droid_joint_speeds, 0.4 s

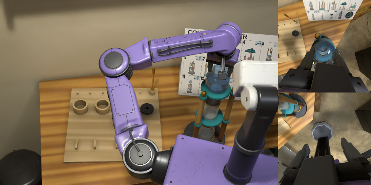R joints 146 42 68 122 101 104 -142, 342 -109 409, 0 0 -100, 0 -100 0, 94. L joints 111 36 94 104 -51 -114 102, 514 95 400, 34 -2 -94, -5 -100 0, 55. Torso joints 815. Base. Camera -529 100 1377, 65 17 -74, 28 -96 2

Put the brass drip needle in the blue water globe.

[0.00, 0.00, 0.00, 0.00, 0.00, 0.00, 0.00, 0.00, 0.02, -0.01, 0.01, -0.02, 0.04, -0.03, 0.01, 0.27, -0.001, 0.000, 0.000, 0.000]
